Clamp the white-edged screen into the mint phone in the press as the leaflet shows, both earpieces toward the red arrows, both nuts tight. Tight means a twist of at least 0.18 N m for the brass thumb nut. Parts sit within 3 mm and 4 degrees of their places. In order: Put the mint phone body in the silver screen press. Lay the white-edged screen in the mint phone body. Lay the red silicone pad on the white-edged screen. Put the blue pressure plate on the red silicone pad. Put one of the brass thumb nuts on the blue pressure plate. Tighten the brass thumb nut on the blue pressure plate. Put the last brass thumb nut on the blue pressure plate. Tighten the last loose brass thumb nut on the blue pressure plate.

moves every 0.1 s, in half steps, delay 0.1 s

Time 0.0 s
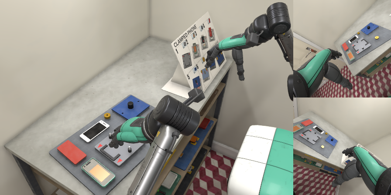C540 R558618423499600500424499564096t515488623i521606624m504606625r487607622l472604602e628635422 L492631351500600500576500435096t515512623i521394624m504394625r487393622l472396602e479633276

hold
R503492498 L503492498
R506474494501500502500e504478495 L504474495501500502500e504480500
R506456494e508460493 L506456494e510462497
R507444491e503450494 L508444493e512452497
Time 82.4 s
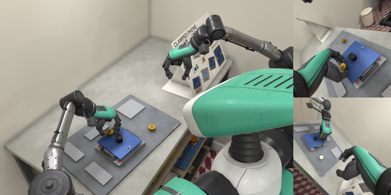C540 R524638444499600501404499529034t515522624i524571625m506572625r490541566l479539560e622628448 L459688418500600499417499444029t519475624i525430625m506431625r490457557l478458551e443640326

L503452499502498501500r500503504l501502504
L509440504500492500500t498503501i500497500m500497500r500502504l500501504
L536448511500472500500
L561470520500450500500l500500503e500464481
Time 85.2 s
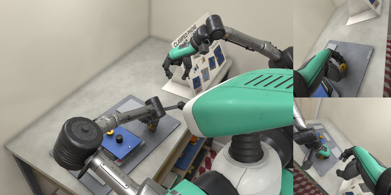C540 R524638444499600501404499529034t515522624i524571625m506572625r490541566l479539560e622628448 L501696433501600499523499403028t515473624i523429625m506430625r490460565l479461559e457616345

Lt500497500i501504500m500504500
Lt500501500i500505500m500504500
Li500506500m500505500
Lt500498500i500501500m500500499
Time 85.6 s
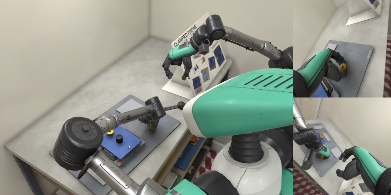C540 R524638444499600501404499529034t515522624i524571625m506572625r490541566l479539560e622628448 L501696433501600499523499403025t515474624i524434626m506434625r490460566l479461559e457617345

Lt500492499i499502499m500501499r500500498l500500499
Lt501488497i499504498m500503498r500500497l501500497
L500494500
L500484500t501490497i499507498m500506498r500500497l501499497
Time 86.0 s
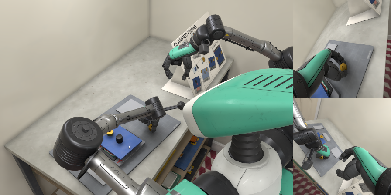C540 R524638444499600501404499529034t515522624i524571625m506572625r490541566l479539560e622628448 L501696433501600499523499403021t515471624i523435625m506434624r490460564l479461557e457617345

L500466500t500491498r500500497e504480491
L500448500l500500498e506472487
L497432493m500505499r500500497l500500498e499472476
L489422483500502500500e492472461
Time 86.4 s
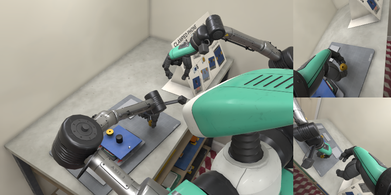C540 R524637444499600501404498529034t515522624i524571625m506572625r490541566l479539560e622628448 L500687433501600499523499403021t515471624i523436625m506435624r490460561l479460555e458613344

L475434462500506500500t501489497i500505499m500504499r500499497l500499498e479480441
L454458434500508500500e465492415
L439482415500510500500e455510394
L434494407498512499500r499499499l500499499e457524383
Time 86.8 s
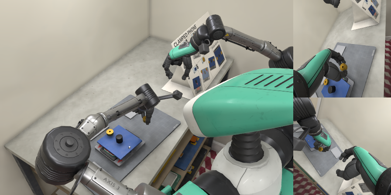C540 R524638444499600501404498529034t515522624i524571625m506572625r490541566l479539560e622628448 L493676422500600500519500402021t515471624i524435625m506435625r491459558l479459552e454609331

L440502413498510499500e467532390
L450512427497508501500e476534405
L463520447499506502500t500490498m500505498r500499499l500499499
L479532467499504502500
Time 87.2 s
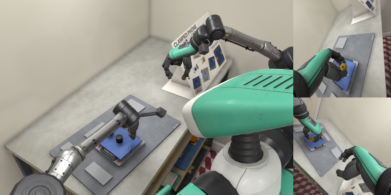C540 R523637444499600501404498529034t515522624i524571625m506572625r490541566l479539560e622628448 L482677405501600500512500401021t515471624i524435625m506435625r490459557l478458552e447615307

L489536483
L496532495498502499500
L500520500
L501510498
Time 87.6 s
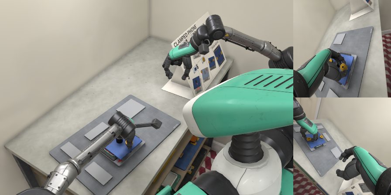C540 R524638444499600501404499529034t515522624i524571625m506572625r490541566l479539560e622628448 L480684402501600500510499400021t515471624i524436625m506435625r490458556l478458551e445620302

hold
hold
L500498500
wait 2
L500498500
hold
L500498500
hold
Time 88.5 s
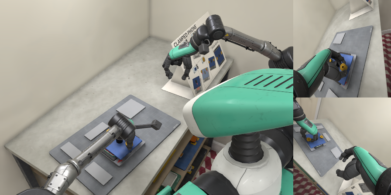C540 R524638444499600501404499529034t515522624i524571625m506572625r490541566l479539560e622628448 L480684402501600499510499400021t515471624i524436625m506435625r490458556l478458551e445620302

L500498500
hold
L500500500
L501504498
L501506498
L501506498
L500506500
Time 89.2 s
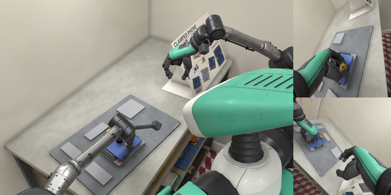C540 R524638444499600501404499529034t515522624i524571625m506572625r490541566l479539560e622628448 L480685402501600500510499400021t515471624i524436625m506435625r490458556l478458551e445621302

L500504500500506500500
L500502500500532500500
L501500498500562500500e497512486
L500498500500578500500
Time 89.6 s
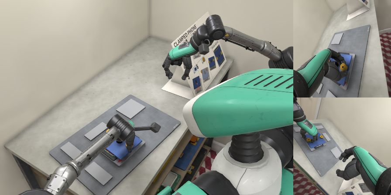C540 R524638444499600501404499529034t515522624i524571625m506572625r490541566l479539560e622628448 L480686402501600499500499400021t515471624i524436625m506435625r490458556l478458551e444622302

Re500498500 L500498500500584500500e487550508
L500498500501586498500e483574522
L498500499501594498500
L500500500500606500500
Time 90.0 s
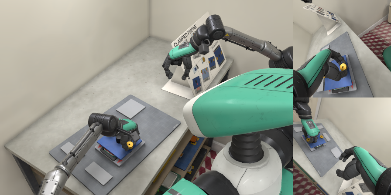C540 R524638444499600501404499529034t515522624i524571625m506572625r490541566l479539560e622628448 L480686402500600499444499417021t515471624i524436625m506435625r490458556l478458551e442631303

L500498500500612500500
L500498500501614498500
L500500500500614500500e522506602
L500500500499614502500
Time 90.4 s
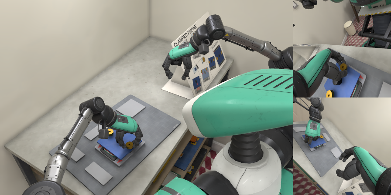C540 R523638444499600501404499529034t515522624i524571625m506572625r490541566l479539560e622628448 L479686402500600500401500483021t515471624i524436625m506435625r490458556l478458551e442638320

L502498501499614502500e536488598
L500500500499614502500e540484588
L500498500499614502500e543472576
L502498501499614504500e549438563
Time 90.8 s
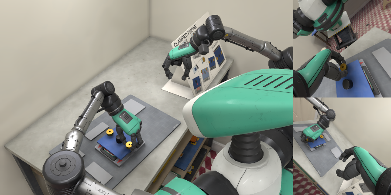C540 R523638444499600501404499529034t515522624i524571625m506572625r490541566l479539560e622628448 L479686402502600500429501570020t516471625i524436625m506435625r490458556l478458551e451635344

L502498501499614504500e553420551
L500498500499612504500e549422534
L500498500501584503500
L498498499501540503500
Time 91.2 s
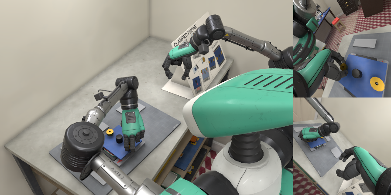C540 R523638444499600501404499529034t515522624i524571625m506572625r490541566l479539560e622628448 L479686402502600500494500600020t517471624i524435625m506435625r490458556l478458551e458623351

hold
hold
hold
hold
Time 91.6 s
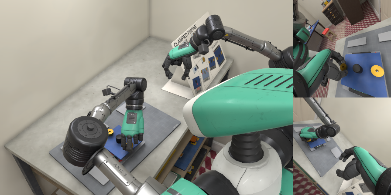C540 R523638444499600501404499529034t515522624i524571625m506572625r490541566l479539560e622628448 L479686402502600500512500599020t516471624i524435625m506435625r490458556l478458551e459622352

hold
L498498499
hold
hold
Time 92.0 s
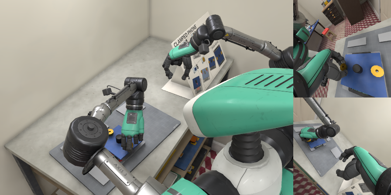C540 R524638444499600501404499529034t515522624i524571625m506572625r490541566l479539560e622628448 L479686402501600500512500599020t516471624i524436625m506435625r490458556l478458551e459622352

Lt499493498i499503499m500504499r500499500
Lt500498500i500501500m500501500r500499500
Lt500501500i500499500m500499500r500501500
L498500499500492500500t500501500i500498500m500499500r500501500
L498500499500454500500t500501500i500498500m500498500e493504493
L499500497500412500500t500502500i500497500m500497500e484508485
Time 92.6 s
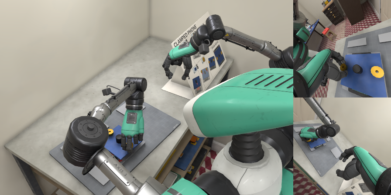C540 R524638444499600501404498529034t515522624i524571625m506572625r490541566l479539560e622628448 L479686402501600500510500600024t516473625i524434625m506434625r490458556l478458551e459622351

L499500497500392500500t501503500i500496500m500496500e473508468
L498498499500386500500t500504500i500497500m500498500r500500501l500500501e466506454
L501498498500386500500t500502500r500500503l500502503e462504442
L501500498501386498500r500501503l501502505
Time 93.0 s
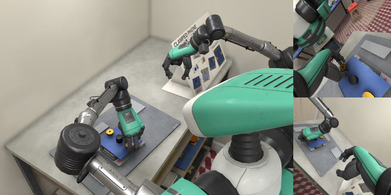C540 R523638444499600501404499529034t515522624i524571625m506572625r490541566l479539560e622628448 L479686402500600500441500581031t516476625i524430625m506430625r490458556l478458551e454623345

L499498497501386498500t499500500r500501507l500501503
L499500497501386498500m500499500r500501505l501502503
L501498498501386498500r500500504l501502503
Re500502500 L501498498501386498500r500500502e483484398
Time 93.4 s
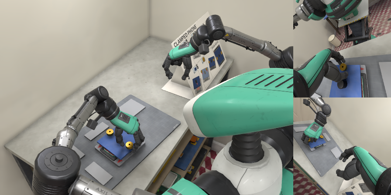C540 R524638444499600501404499529034t515522624i524571625m506572625r490541566l479539560e622628448 L479686402499600499400499509032t515477625i524430625m506430625r490460563l478460556e446624328

L501498498503386499500r500500502l500500502
L504498498503388499500e507460416
L506496499503400499500l500500501
L503496499503412499500l500500501
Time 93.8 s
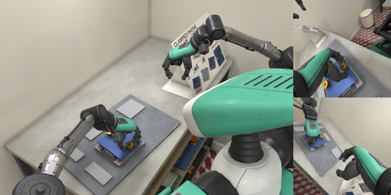C540 R523638444499600501404499529034t515522624i524571625m506572625r490541566l479539560e622628448 L479687402500600499427499432032t515477625i524430625m506429625r490460565l479461559e445619308

L503500499502422501500t500494499i499504500m500504500e542418487
L503500499502430501500i499505500m500505500e551412502
L501498498500436500500t500494500i500505500e542434508
L501498498500438500500t500501500i500501500m500499500e522466510
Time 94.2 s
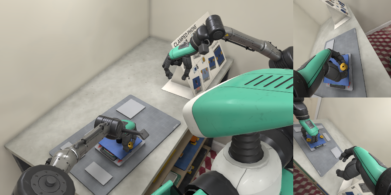C540 R524638444499600501404499529034t515522624i524571625m506572625r490541566l479539560e622628448 L480686402501600499477500403025t515473624i524433625m506433625r490460566l479461559e453603304

L500498500502452501500t501497499i500502499m500501499e505492508
L500500500500476500500t501492498i499504499m500504499r500500497l501499498e495508504
L500500500500508500500t501490497i499505498m500505498e479530491
L502500501500542500500t501492498i499504499m500503499r500500497l501499497e461564479
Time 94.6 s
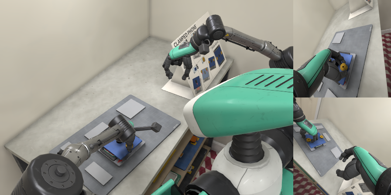C540 R524638444499600501404499529034t515522624i524571625m506572625r490541566l479539560e622628448 L480686401501600499510499400023t515472624i524434625m506433625r490460565l479461559e455600306

L502500501500564500500t501493498r500500497e452588478
L500500500500572500500l500500498e456596488
L500500500500578500500t500492498i500504499m500503499r500500497l500500498e462594499
L498500499500582500500t499491498i500505499m500504499r500500497l500500498e471586519
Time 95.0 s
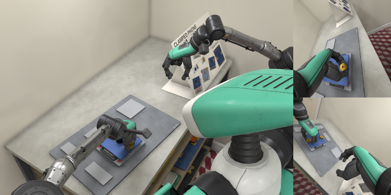C540 R523637444499600501404498529034t515522624i524571625m506572625r490541566l479539560e622628448 L480686402500600499470499404021t516471624i523435625m506434624r490460561l479460556e447616302

L497500501500592500500t499490498l500499498
L497502501499602497500r500499497l500499498
L497502501499608497500l500499498e501522582
L500500500500610500500
